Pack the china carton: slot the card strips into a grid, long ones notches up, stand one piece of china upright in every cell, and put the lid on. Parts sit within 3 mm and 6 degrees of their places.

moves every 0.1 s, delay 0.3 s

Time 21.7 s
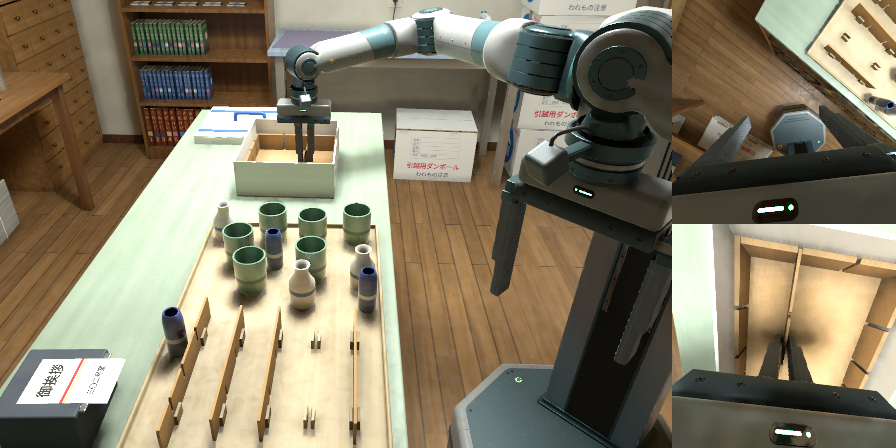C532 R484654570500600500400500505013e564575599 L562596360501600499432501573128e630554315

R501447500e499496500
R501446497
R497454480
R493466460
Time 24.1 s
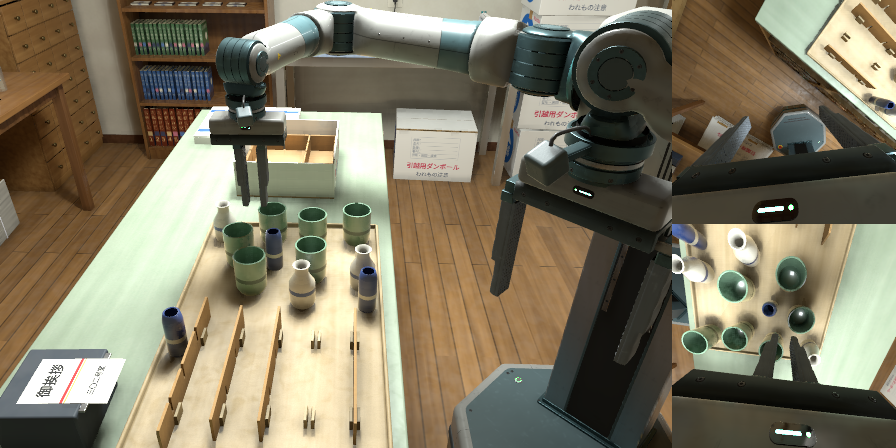C532 R465628474501600500400501503022e504563550 L562597360501600499432501573128e630554315

R486499430
R487499430
R487499430
R487498430500499501500
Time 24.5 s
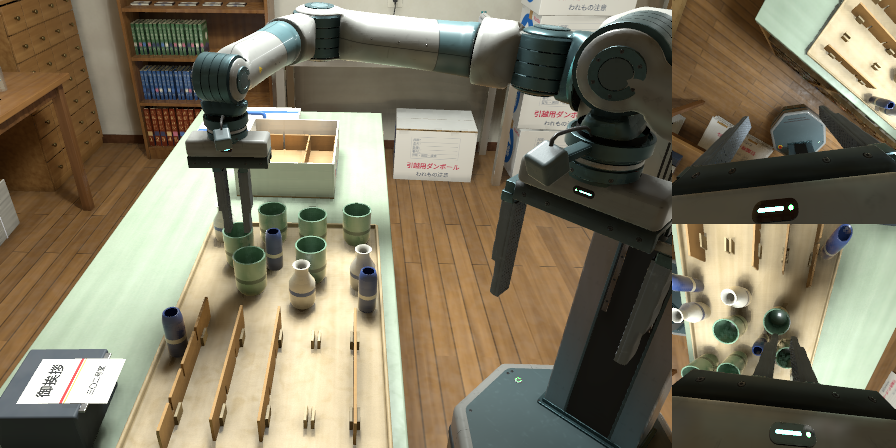C532 R460628451501600500400501503022e495560529 L562596360501600499432501573128e630554315

R487498430
R487499430
R487500430
R487502432
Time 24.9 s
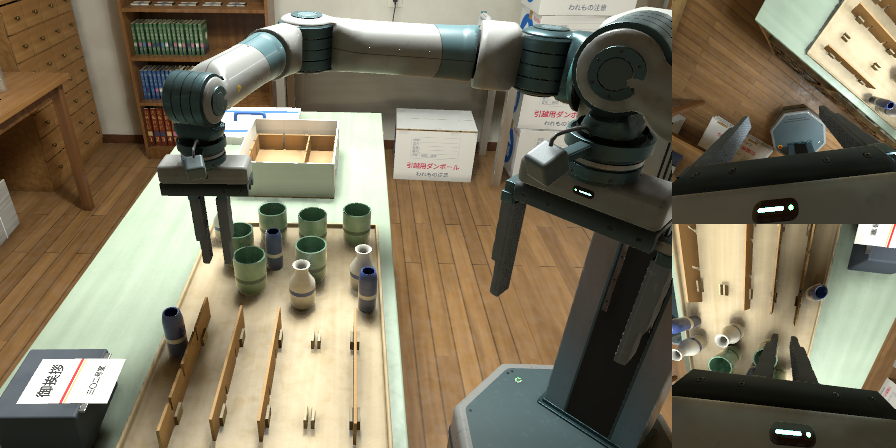C532 R456628429501600500400501503022e491560506 L562596360501600499432501573128e630554315

R489508444
R492512458
R496511476
R498506490
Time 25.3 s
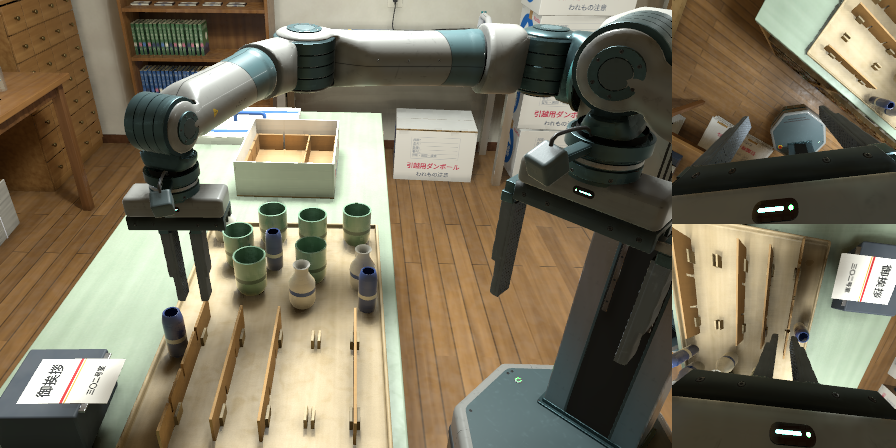C532 R451629406501600500400501503022e492560481 L562596360501600499432501573128e630554315

hold
hold
hold
hold
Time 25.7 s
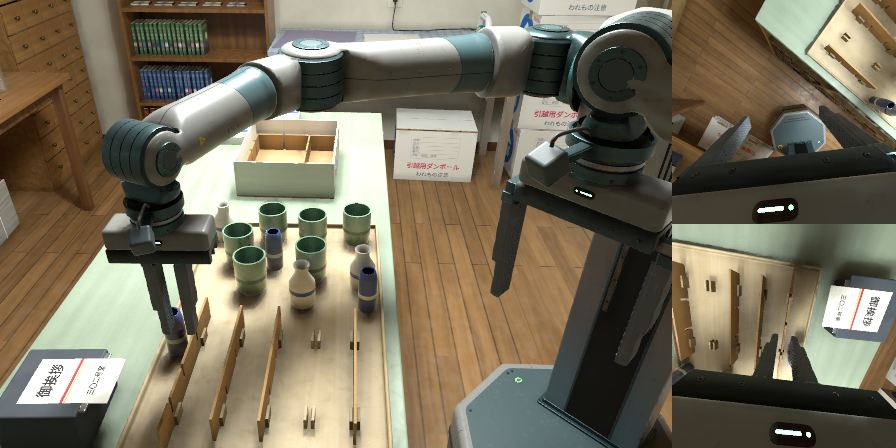C532 R449632395501600500400501502022e495563467 L562597360501600499432501573128e630554315

hold
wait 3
R502510500
R501523500
R501539500
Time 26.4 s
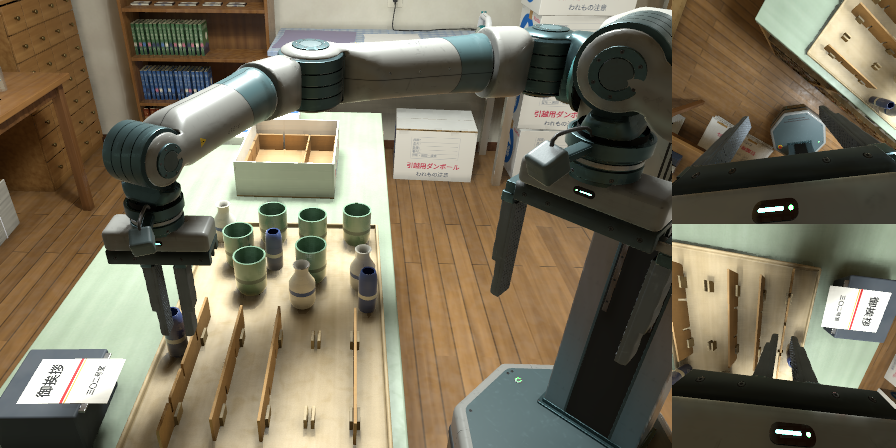C532 R449632395500600500400500502022e495563467 L562596360501600499432501573128e630554315

R501548501
R502548501
R502540501
R502525501
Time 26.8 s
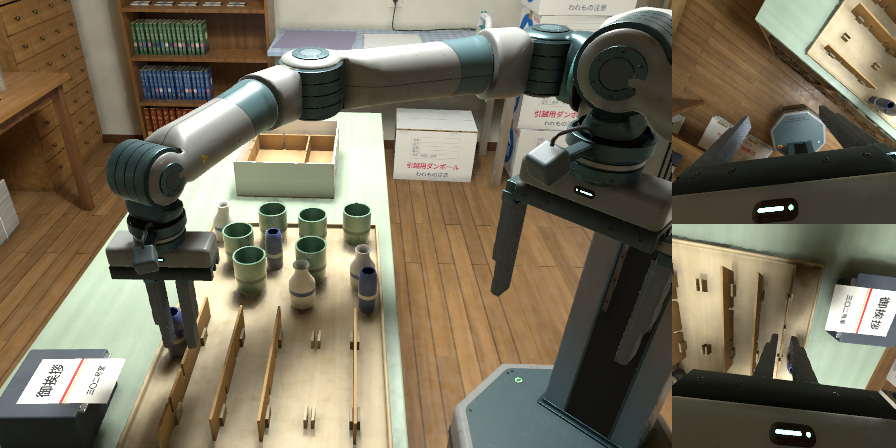C532 R449640395500600500400500502022e495566467 L562596360501600499432501573128e630554315

hold
hold
R501500501
hold
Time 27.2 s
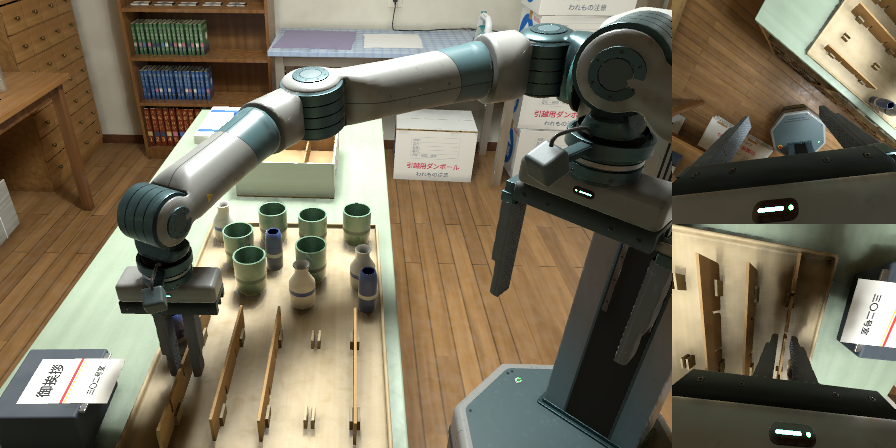C532 R449653395500600500400500502022e496573466 L562597360501600499432501573128e630554315

R501499500500500500478
hold
hold
hold
hold
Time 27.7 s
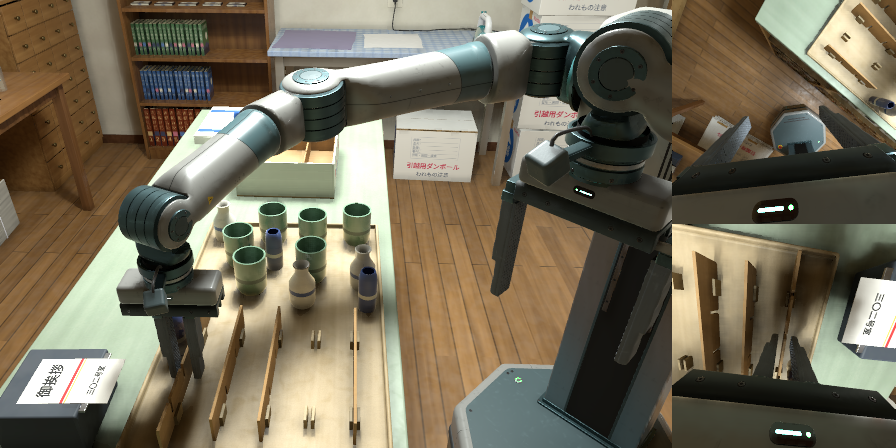C532 R449654395500600500400500502018e496574466 L562596360501600499432501573128e630554315

hold
R502491501
R502482501
R501469501
R501462500
R501463500
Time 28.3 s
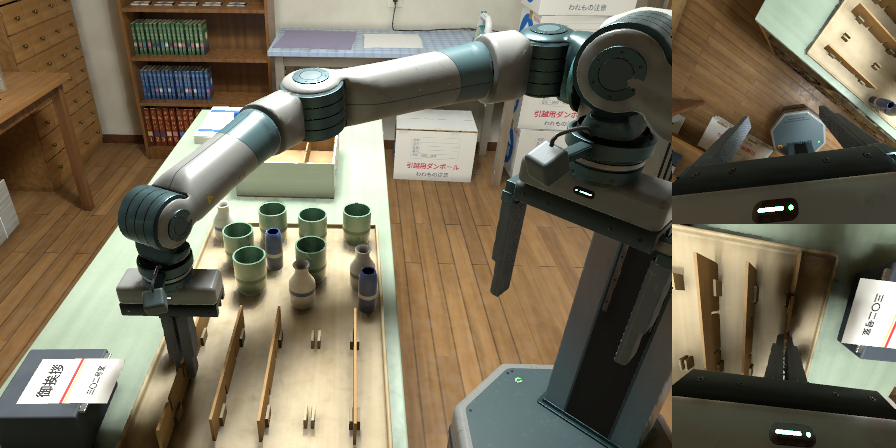C532 R449653395500600500400500502003e496574466 L562597360501600499432501573128e630554315

R502471500500500500500e501484496
R502482500
hold
hold
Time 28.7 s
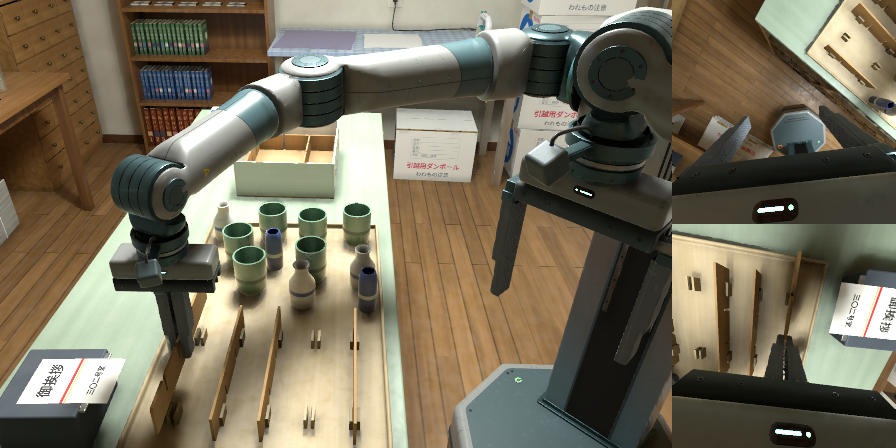C532 R449642395500600500400500502003e495569467 L562596360501600499432501573128e630554315

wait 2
R502494501
R502488501
R501479501
R502473503500501500500
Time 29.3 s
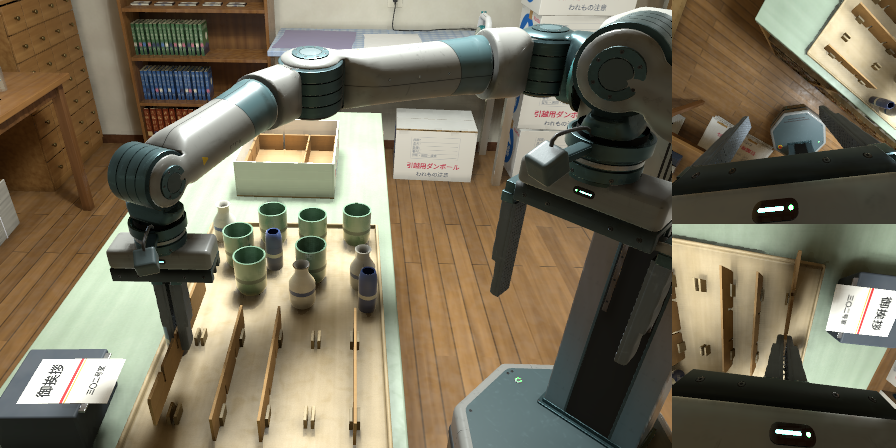C532 R449639395500600500400500502003e495566467 L562597360501600499432501573128e630554315

R503468513500505500500
R505468526500510500500
R506475540500516500500
R506484548500520500500
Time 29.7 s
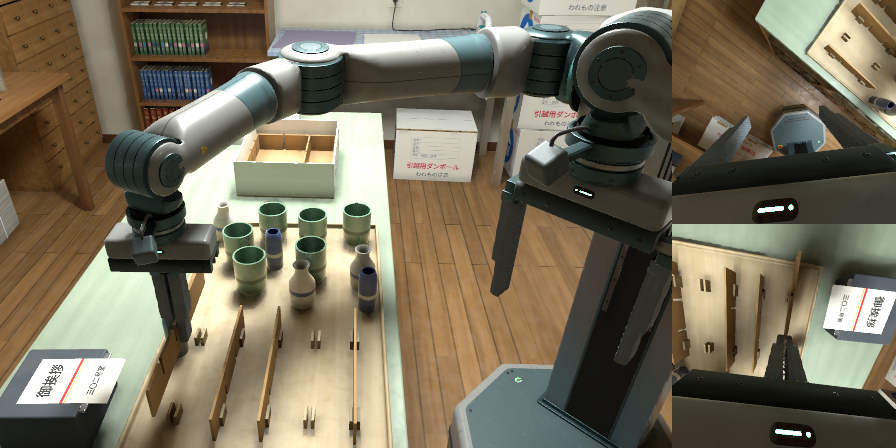C532 R449634395500600500400500503003e495563468 L562597360501600499432501573128e630554315

R507493551500523499500
R507497552500524499500
R508499551500525499500
R507499551500525499500
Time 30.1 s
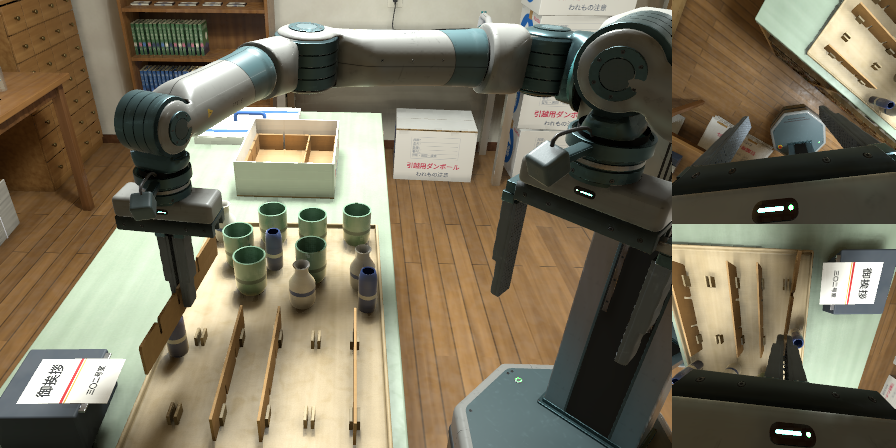C532 R450626405499600500401499517003e492559481 L562596360501600500432501573128e630554315

R508499551500525499500
R507499551501525500500
R507499550501525500500
R507499550501525500500
